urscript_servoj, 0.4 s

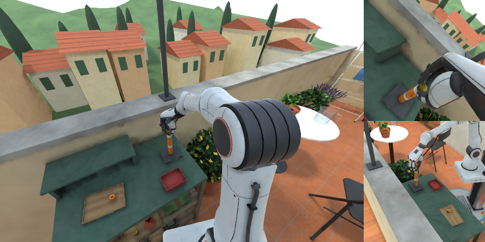R joints -1 10 109 24 39 -67, 637 94 994, 0 -1 -100, 84 54 -1, 15, tips 22 50 176, 35 87 178, 8 85 176, -14 61 79, -31 59 72. Torso joints 488. Base. Camera 26 140 1566, 77 -15 -62, -20 -98 0
servoj([-0.0111, 0.1702, 1.9042, 0.4251, 0.6854, -1.1663])
rq_move(227)
set_thumb([0.022, 0.050, 0.176])
set_index([0.035, 0.087, 0.178])
set_middle([0.008, 0.085, 0.176])
set_ring([-0.014, 0.061, 0.079])
set_little([-0.031, 0.059, 0.072])
set_torso([0.488])
set_base([0.000, 0.000, 0.0000])

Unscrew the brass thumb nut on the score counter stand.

servoj([0.0648, 0.3270, 1.6930, 0.4182, 1.1347, -1.8235])
rq_move(255)
set_thumb([0.022, 0.081, 0.163])
set_index([0.030, 0.070, 0.171])
set_middle([0.008, 0.073, 0.171])
set_base([0.000, 0.000, 0.0002])
